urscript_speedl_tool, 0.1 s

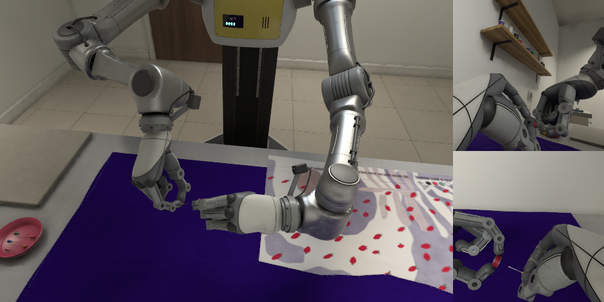R -95 472 372, 42 89 -18, -50 6 -87, 0, tips 19 44 122, 20 58 124, 7 48 69, -11 46 62. L -50 452 350, -86 39 33, 51 66 55, 7, tips 17 -34 122, 18 -66 123, 7 -48 72, -11 -45 63. Camera 569, 0 67 74, 100 0 0

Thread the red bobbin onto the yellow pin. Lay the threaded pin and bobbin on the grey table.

speedl(in_tool([0.000, 0.000, 0.000, 0.00, 0.00, 0.00]), a=5) # right
rq_move(255) # right
set_thumb([0.000, 0.000, 0.000]) # right
set_index([0.000, 0.000, 0.000]) # right
set_middle([0.000, 0.000, 0.000]) # right
set_ring([0.000, 0.000, 0.000]) # right
speedl(in_tool([-0.005, 0.004, 0.026, 0.00, 0.00, 0.00]), a=5) # left
rq_move(255) # left
set_thumb([0.000, 0.000, 0.000]) # left
set_index([0.000, 0.000, 0.000]) # left
set_middle([0.000, 0.000, 0.000]) # left
set_ring([0.000, 0.000, 0.000]) # left
